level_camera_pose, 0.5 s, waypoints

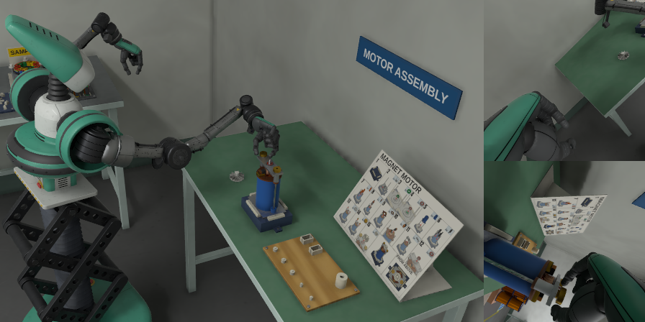R 109 932 1501, -22 33 -92, 97 2 -23, 20, tips 15 23 125, 15 71 126, 6 44 73, -10 40 63, -21 38 57. L -402 823 1907, -1 100 0, -97 -1 -26, 8, tips 15 -31 124, 15 -63 126, 7 -44 74, -10 -40 66, -22 -39 59. Base. Camera 1161, 2 54 84, 100 -3 0
R527733625478533408597502477020t500500500i500500500m500500500r500500500l500500500 L400706727499600500403499474008t500500500i500500500m500500500r500500500l500500500 B500500500

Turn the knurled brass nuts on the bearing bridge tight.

R527733625507533406600500507019t500501500m500500501r500500503l500500502 L400706727499600500403499474007i500501499l500500499
